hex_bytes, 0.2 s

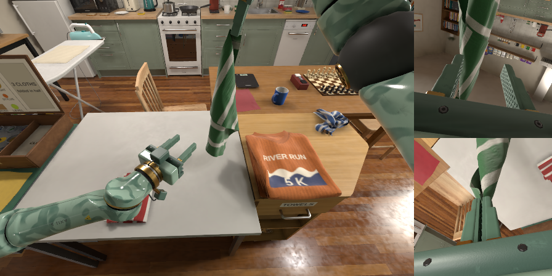R 72 108 475, -16 96 25, -42 16 -89, 1. L -67 367 334, 53 9 84, -84 -2 54, 51. Base. Head 0 46. Camera 1399, 0 72 70, 100 0 0

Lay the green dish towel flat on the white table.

8227FE7F97FC81970BFFF8018097EE8567FE80789B800800800800800
